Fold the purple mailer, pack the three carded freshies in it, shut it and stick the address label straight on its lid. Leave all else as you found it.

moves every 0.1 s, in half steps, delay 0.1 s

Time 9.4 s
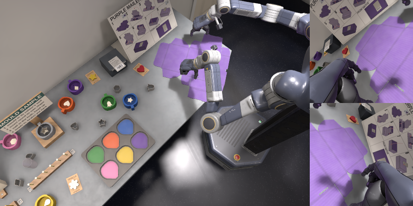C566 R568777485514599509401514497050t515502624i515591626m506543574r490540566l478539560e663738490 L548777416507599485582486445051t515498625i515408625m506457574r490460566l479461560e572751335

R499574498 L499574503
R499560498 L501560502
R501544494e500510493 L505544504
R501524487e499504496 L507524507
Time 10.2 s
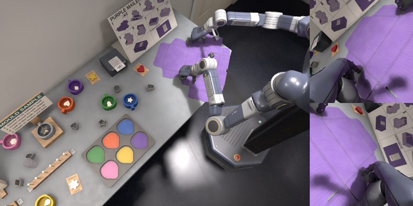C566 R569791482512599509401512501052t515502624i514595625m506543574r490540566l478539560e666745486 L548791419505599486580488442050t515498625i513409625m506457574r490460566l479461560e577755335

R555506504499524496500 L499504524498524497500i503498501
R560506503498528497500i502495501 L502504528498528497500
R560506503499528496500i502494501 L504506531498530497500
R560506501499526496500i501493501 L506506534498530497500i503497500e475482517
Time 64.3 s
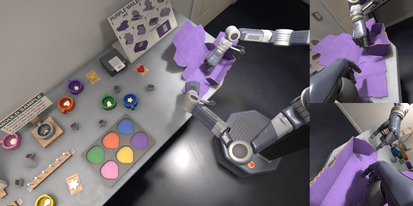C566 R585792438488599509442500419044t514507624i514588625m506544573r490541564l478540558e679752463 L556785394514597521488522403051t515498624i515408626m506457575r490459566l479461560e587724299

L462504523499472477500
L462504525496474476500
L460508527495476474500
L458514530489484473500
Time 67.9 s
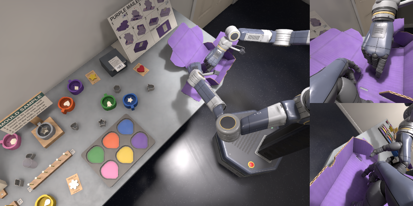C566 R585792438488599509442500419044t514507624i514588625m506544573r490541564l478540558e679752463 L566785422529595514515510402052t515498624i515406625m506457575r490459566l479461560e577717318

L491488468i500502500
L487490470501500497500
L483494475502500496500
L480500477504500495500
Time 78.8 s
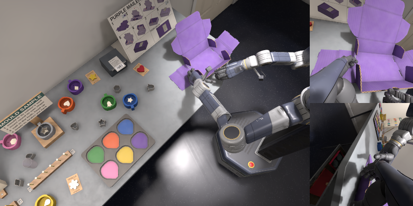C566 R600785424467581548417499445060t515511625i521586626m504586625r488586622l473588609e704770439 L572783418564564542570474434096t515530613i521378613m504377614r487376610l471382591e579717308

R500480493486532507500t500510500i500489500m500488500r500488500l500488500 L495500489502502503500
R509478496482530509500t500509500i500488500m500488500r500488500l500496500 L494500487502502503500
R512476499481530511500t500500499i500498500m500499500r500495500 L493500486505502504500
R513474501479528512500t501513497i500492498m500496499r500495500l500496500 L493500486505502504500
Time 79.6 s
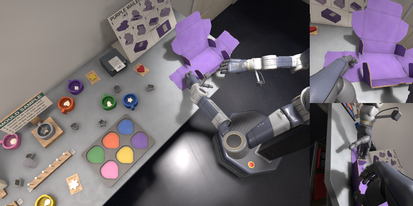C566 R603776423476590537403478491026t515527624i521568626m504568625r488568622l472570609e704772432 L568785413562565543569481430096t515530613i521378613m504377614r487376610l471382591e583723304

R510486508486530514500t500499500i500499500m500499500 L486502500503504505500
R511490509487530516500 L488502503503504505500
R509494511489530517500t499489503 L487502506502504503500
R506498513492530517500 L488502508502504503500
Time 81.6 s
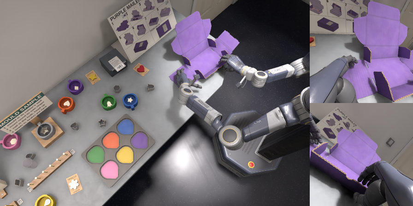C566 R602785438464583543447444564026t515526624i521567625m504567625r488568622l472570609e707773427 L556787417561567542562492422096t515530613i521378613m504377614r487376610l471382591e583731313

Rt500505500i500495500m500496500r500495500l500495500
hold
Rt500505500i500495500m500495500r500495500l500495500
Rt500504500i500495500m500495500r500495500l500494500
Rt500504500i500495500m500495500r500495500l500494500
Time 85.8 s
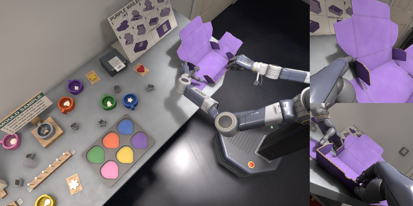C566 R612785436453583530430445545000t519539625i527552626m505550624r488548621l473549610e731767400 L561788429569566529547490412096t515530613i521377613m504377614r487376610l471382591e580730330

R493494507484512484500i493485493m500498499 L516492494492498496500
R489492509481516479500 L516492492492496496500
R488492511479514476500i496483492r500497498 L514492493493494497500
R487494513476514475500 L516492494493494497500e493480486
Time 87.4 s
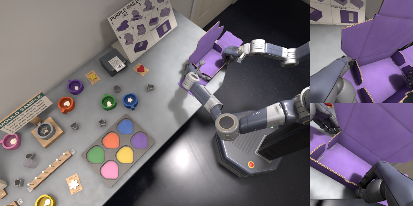C566 R606783442500600492428506570000t513538625i517550625m504551625r487551621l471549609e693768441 L568783426571564529556473422096t515530613i521377612m504376614r487376610l471382591e577722322

R502500499500502500500 Le506516501
Lm500503501e512534499
Rt504527488m500497498l501499500 Le516542499
R501500502 Le517540503
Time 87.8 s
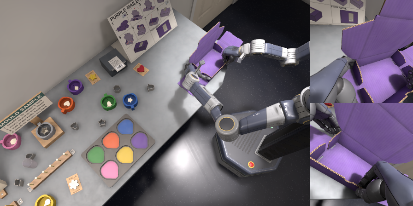C566 R606783441501600492429506570000t513538625i517550625m504551625r487551621l471549609e692768441 L568783426571564529556473422096t515530613i521378613m504376614r487376610l471382591e579727321

hold
Li500501501
hold
hold
R501500502 L506498501500494500500
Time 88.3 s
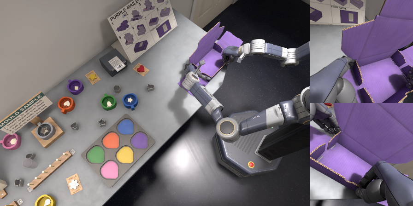C566 R606783442501600492429506570000t513538625i517550625m504551625r487551621l471550610e692768441 L568783426571564529556473422096t515530613i521377613m504377614r487376610l471382591e581730321

R499500503 L509498503499488498500
R498500504500504500500 L513498506497480499500
L517498511498474501500m500502501
R498502504 L518498512500470500500
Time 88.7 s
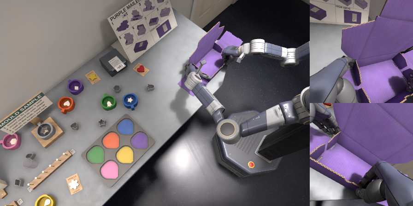C566 R606783442501600492429507570000t513538625i517550625m504551625r487551621l471550610e692768441 L570783427568564536565472429096t515530613i521378613m504376614r487376610l471382591e581729318

R498502504 L518498512500470500500
L516502509504476507500i501501500
R499502503 L513508506509484511500
L510508501509494511500
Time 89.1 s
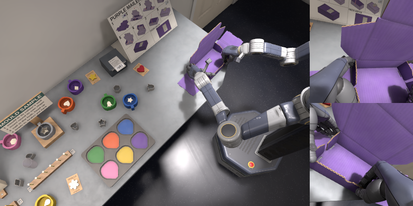C566 R605783442501600492429507571000t513538625i517550625m504551625r487551621l471550610e691768441 L572784430557565550578475443096t515530613i521378613m504376614r487376610l471382591e580725314

R499502503501504502500m500498499l500498499 L506506498507502510500
L503504498503504505500i500500501
R500502500 Lm500504501
L503502501501502502500t497499501i500501501
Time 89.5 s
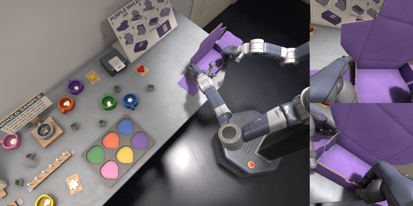C566 R605783443500600492430506571000t513537625i517550625m504551625r487551621l471550610e691768441 L572785430554565553579481442096t517531612i521376613m504376614r487376610l471382591e581727313

Lt497498501
Lt496498501
Rt503521492i503490496m500499500r501496498l501498499 Lt495498501i500502501
Rt501507498i501497499r500499499l500499500
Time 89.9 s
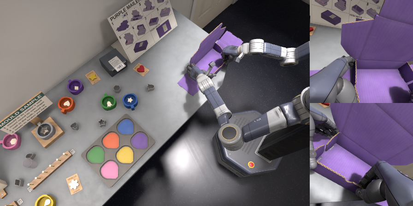C566 R605783443500600492430506571000t513537625i518550625m503551625r487551621l471551610e691768441 L572785430554566553579481442096t517531612i521377613m503376614r487376610l471382591e582727313

Rt500499500i499501500m500501500r500501500l500501500 Lt494498501i500502501m501503502
Rt500498500i497502500m500502500r500502500l499502500
Rt500498500i499503500m500504500r500504500l501501499 Lt494497501
Rt500497500i499504500m500505500r500505500l500505500 Lt493497501
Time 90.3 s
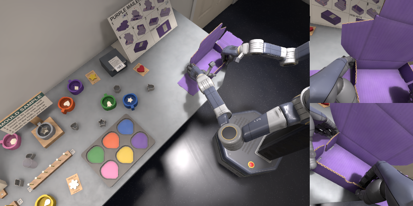C566 R605783443500600492431506572004t513534625i517552625m503554625r487554621l471552609e691768441 L572785430554565553579481442096t516531612i521377613m504377615r487376610l471382591e581727313

R503498501t501489499i500517501m500512500r501509499l500518500 Lm501504501
Rt502489498i502514500m500511500r500509500l500513500
Rt502493499r500510500l501510499 Lm501503501
Rt501500500i503503499r500506501l501504499
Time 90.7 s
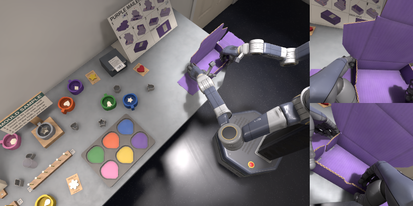C566 R605783443500600492431506572026t514524624i518566625m503565625r487564621l472566609e691768441 L573785430554566552579481442096t514530612i521377613m504378615r487376610l471382591e581727313

Rt501503501i502501500l501503500 Lt496496502m500501501
R502496499i502500500 Lm500501500
R499494498m501500500
R498494497t500501500 Lm499500500
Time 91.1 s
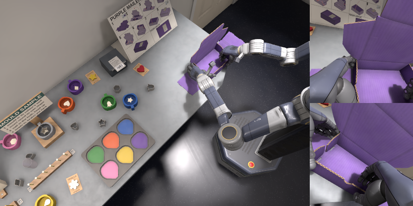C566 R605782442500600492431506572025t515527625i521566625m504566625r488567622l473569609e691768441 L573785430554566552579481442096t514529613i521377613m504378615r487376610l471382591e581727313

R501494497 Lt496497501
R501496497
Lm500499500
Lt497496502i499501500
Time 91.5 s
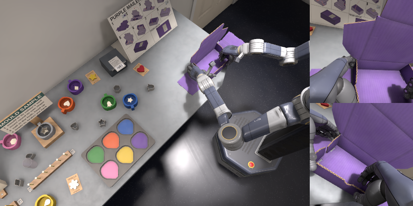C566 R604782442500600492431506572024t515527625i521566625m504566625r488567622l473569609e690767442 L573785430555565552579481441096t514530612i521377613m504377615r487376610l471382591e581727313

hold
R503496501t500496500i500504500m500504500r500504500l500504500
R503486501
R506472501498498501500t500497500
R513456506501492502500
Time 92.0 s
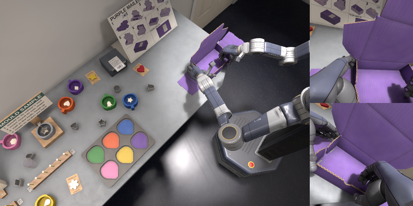C566 R605778442500600492430506571031t515523625i521570625m504570625r488571622l473573609e689767442 L573785430555565552579481441096t514530612i521377613m504377615r487376610l471382591e581727313

R519446511503484505500 Lt497497501
R524454518507476510500
R525470524508470512500
R527478526508466512500e549512494 Lt498497502
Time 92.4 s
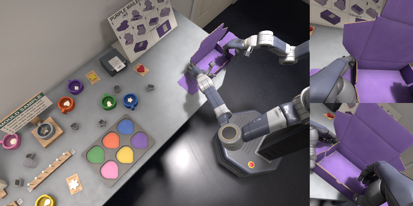C566 R609769446495600495419498558032t515523625i521570625m504570625r488571622l473573609e693768443 L573785430555565552579481441096t514531612i521377613m504377615r487376610l471382591e581727313

R527480526509466513500e548512490 Lt500497502m500502501r500506504l501504503
R527480526509468513500 Lt500496503i500503502
R527482526508466512500
R526482528508466512500 Lt498496502i500502501
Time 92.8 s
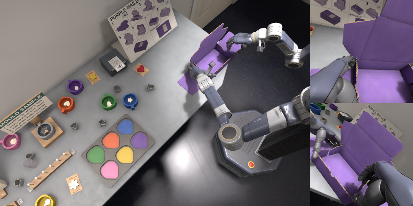C566 R614765452486599499407487535032t515523625i521570625m504570625r488571622l473573609e703770440 L572785430555566552579481441096t516530613i521377613m504378615r487382614l473388596e582727313

R526482528507466514500
R527484530507466514500 Lt497497501
R529486533506466513500 Lt496501499m501501500
R529490536505466511500 Lt496503498i500502501
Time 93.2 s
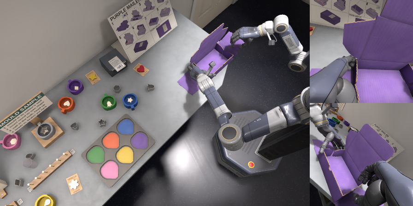C566 R619761458475597499404475509032t515523625i521570625m504570625r488571622l473573609e708771436 L573785430555565552579481441096t516527614i521377612m504378615r487382614l473388597e582727313

R530494538503466512500 Lt497503498
R532498541500466514500 Li500501501m501500500
R534500547499466513500 Lt497498501i499501501
R534502552496466512500 Lt497495502i499503501m500501500
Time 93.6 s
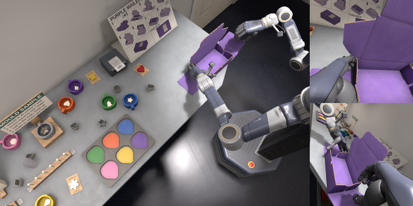C566 R626760468466594493407466485032t515523625i521570625m504570625r488571622l473573609e710770440 L573785430554566552579481441096t515531612i522377613m504378615r487382614l473388597e582727313

R534506552496466512500
R535506553496466512500 Lt497498501i500504502m500503501r500501501l499498498
R534506554496466512500 Lt497503499i500504503m501502502
R533506553494466513500 Lt497504498
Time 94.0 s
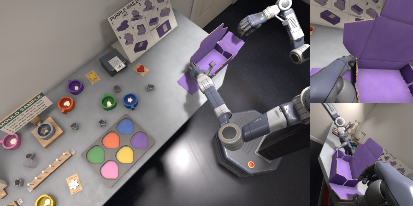C566 R633762479461590480418456463032t515523625i521570625m504570625r488571622l473573609e711767450 L573785430554566552579481441096t516527614i522376612m504378615r487383615l473389597e582727313

R530506549496466512500 Lt498503498i499503502m501501501
R527504540498472511500 L502502499
R519502528497482507500 Li499502501m500500499
R511500512499492503500 Lm500499500
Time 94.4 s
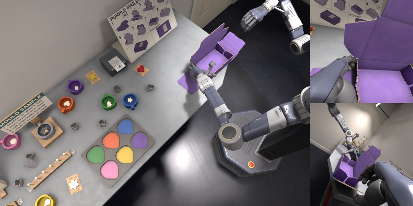C566 R638763488459586469431448449032t515523625i521570625m504570625r488571622l473573609e711761461 L573785430554566552579482441096t516532611i522377613m505379616r488383615l473389597e582727313

Li499501501
R501500497 Lt498497502i499502501m499501501
Lm499501500
hold
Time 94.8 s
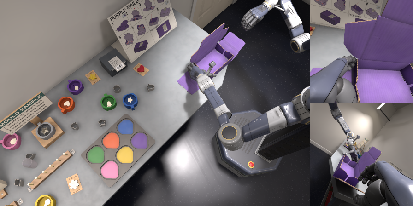C566 R639763489459586469432448448032t515523625i521570625m504570625r488571622l473573609e711761461 L573785430554566552579482441096t516530613i522377613m504379616r488383615l473389597e582727313

Lt498500500
Li500502501
R499500498
hold
Li499501501
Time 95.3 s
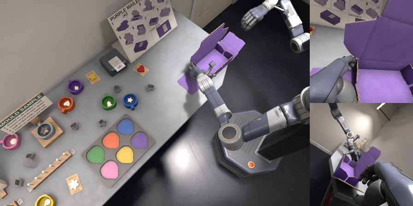C566 R638763489459586469432449448032t515523625i521570625m504570625r488571622l473573609e711761461 L573785430554566552579482441096t516530612i522377613m504379616r488383615l473389597e582727313

hold
hold
R504512499497500502500
R506530498494500506500
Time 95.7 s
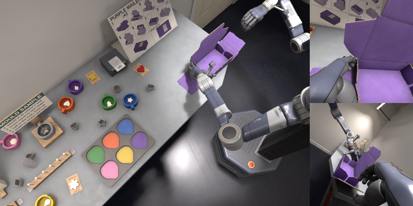C566 R639765489458585468432447449032t515523625i521570625m504570625r488571622l473573609e711761460 L573785430554566552579482441096t516530612i522376613m504379616r488383615l473389597e582727313

R506550498492502510500
R506564498492502513500e507514478
R498562494494500509500e504508485
R488552486496496505500
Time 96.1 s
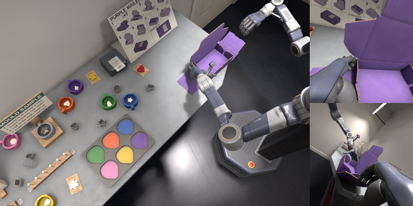C566 R639776488452580464436440452032t515523625i521570625m504570625r488571622l473573609e712764456 L573785430554566552579482441096t516530612i522376613m504379616r488383615l473388597e582727313

R478538478499492503500
R471522474502490499500
R467498472509490489500
R465478468517492482500
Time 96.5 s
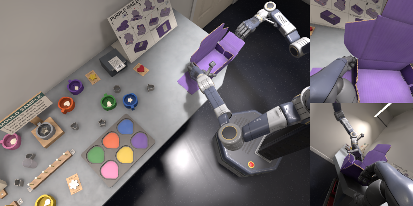C566 R633781483456582462438442447032t515523625i521570625m504570625r488571622l473573609e709764456 L573785430554566552579482441096t516530612i522376613m504379616r488383615l472388597e582727313

R465468466522494478500
R465468466521496477500m500501501
R466474467517496482500
R467482469509496489500
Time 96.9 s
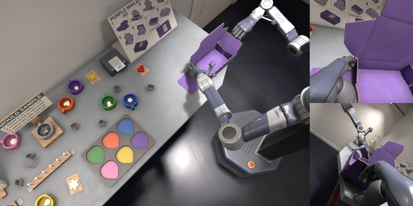C566 R626775476472592474433461437031t515523625i521570625m504569625r488571622l473573609e706762458 L572785430554566552579482441096t516530612i521375612m503378616r488383615l472388597e582727313

R468492466503498498500m499501500
R465504466498500504500m499504500
R463510462495500503500
R463510462497498502500m499508501 Li502507504m504504502
